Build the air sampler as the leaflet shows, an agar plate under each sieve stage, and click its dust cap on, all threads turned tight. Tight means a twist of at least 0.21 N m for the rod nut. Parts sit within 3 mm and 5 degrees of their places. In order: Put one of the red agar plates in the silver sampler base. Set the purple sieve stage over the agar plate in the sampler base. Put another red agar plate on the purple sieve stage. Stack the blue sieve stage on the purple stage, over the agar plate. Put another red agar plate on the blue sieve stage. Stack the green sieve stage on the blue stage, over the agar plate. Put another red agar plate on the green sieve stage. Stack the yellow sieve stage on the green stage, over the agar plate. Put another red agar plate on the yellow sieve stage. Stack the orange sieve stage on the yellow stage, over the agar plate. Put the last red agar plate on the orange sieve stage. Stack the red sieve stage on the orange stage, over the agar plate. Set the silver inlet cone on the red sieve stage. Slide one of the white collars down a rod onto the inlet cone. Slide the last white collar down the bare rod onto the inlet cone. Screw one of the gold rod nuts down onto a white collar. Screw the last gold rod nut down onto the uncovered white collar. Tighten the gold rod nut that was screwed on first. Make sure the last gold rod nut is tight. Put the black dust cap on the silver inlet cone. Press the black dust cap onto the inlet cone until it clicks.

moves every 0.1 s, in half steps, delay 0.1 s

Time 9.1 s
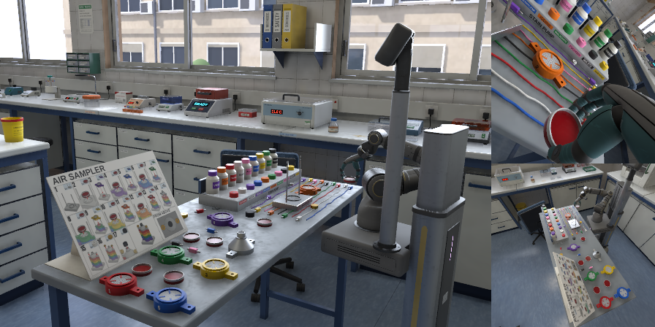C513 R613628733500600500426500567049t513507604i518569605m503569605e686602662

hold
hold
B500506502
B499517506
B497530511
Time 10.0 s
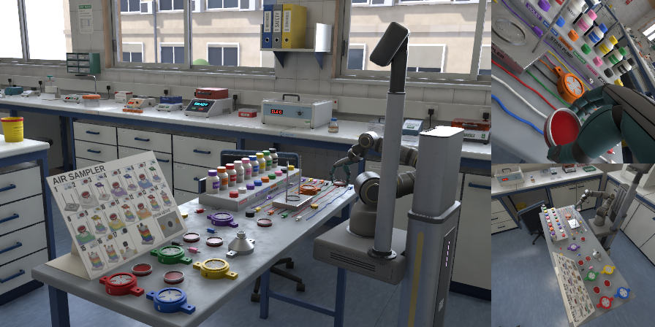C513 R595628713500600500422500562049t513507604i518569605m503569605e671602646

B494566524
B494566524
B494563523
B494559522
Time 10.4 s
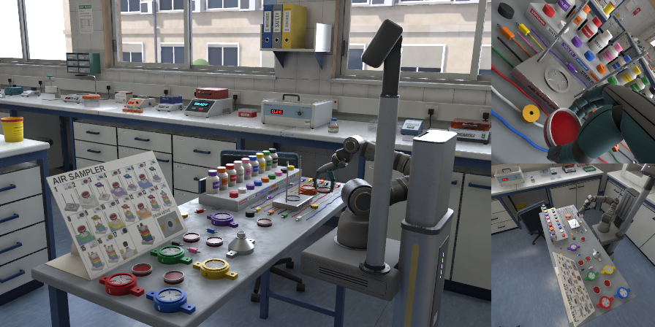C513 R576628690500600500418500557049t513507604i518569605m503569605e659602631

B495553519
B496544516
B497533512
B498522508
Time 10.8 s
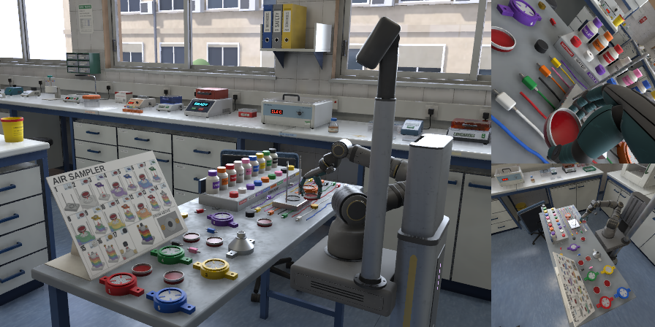C513 R561628667500600500415500553049t513507604i518569605m503569605e645602611

hold
hold
hold
hold
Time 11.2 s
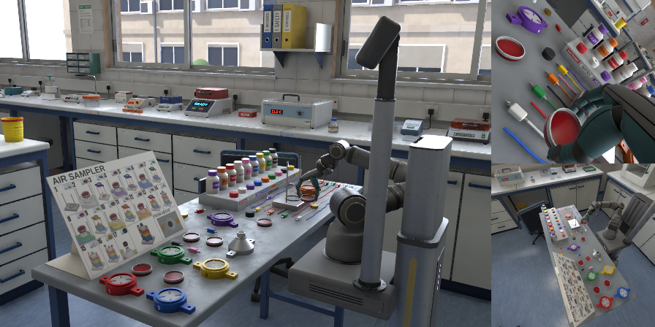C513 R559628666500600500415500552049t513507604i518569605m503569605e644602610

hold
hold
Rt499511500i499492500m501496500
hold
hold
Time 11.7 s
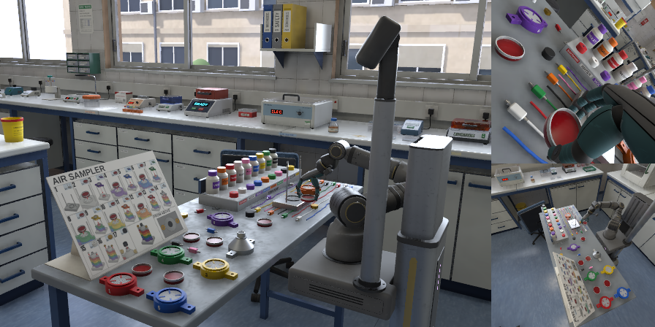C513 R559628666500600500415500552049t513507604i518569605m504569605e644602610

R497476501500504500500
R496448505500508500500e492460499
R494412517500520500500t502512499i499493499m500496499e479418494
R488390534500530500500e463392495
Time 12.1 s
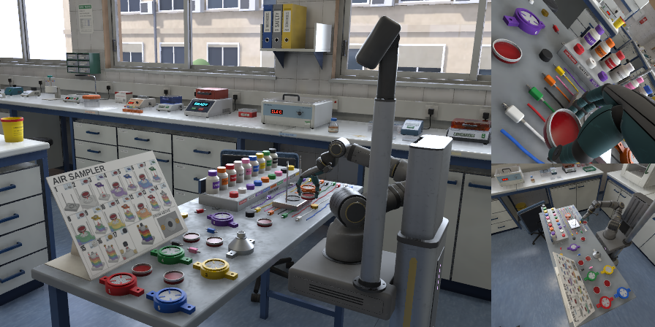C513 R559624666500600500416500554049t512507605i518568605m504569606e643599609

R476388566500538500500e445382512
R466404594500540500500
R459434619500540500500
R457466629500540500500
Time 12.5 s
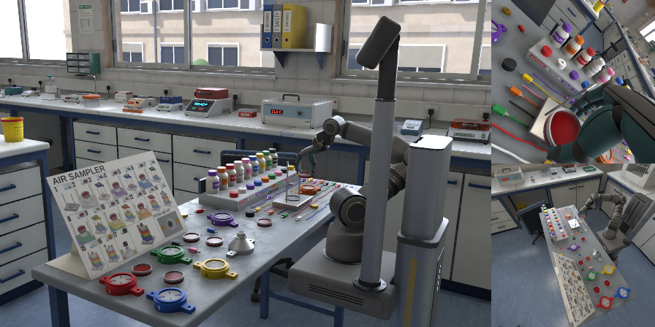C513 R556605676500600500429500570049t513507605i517569605m504569605e634579612

R463518614502536501500e429456555
R472566588502530501500e453480542
R484610550502520501500e482500527
R494632523e496508516
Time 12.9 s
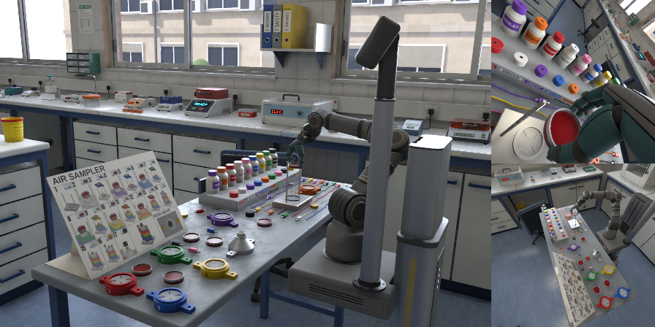C513 R549606696500600499447501585049t513507605i517569605m504569605e621570622

R499630504e505512510
R501608498e503512510
R499566497
hold
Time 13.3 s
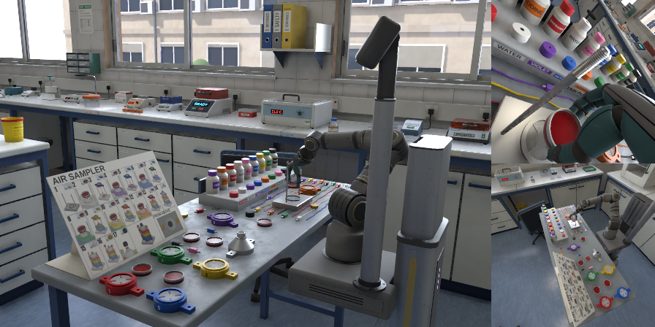C513 R549629699500600500450500587049t513507605i517569605m504569605e621572625

hold
hold
R500514500t499512499
R498528499
